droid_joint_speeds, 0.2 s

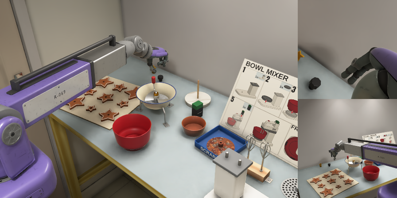R joints -14 84 173 -19 -36 26, 837 177 966, 24 1 -97, 97 -1 24, 38, tips 15 19 122, 24 73 123, 6 72 123, -9 31 78, -18 32 70. Torso joints 698. Base. Camera -107 -759 1683, 57 61 -56, 71 -71 -5

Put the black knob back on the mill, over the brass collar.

[0.04, 0.00, 0.270, 0.93, -0.57, -1.27, 0.64, 0.000, -0.005, -0.007, -0.003, -0.024, -0.005, 0.000, -0.018, -0.008, 0.000, -0.002, -0.010, 0.002, 0.000, -0.008, 0.000, 0.000, 0.000, 0.00]
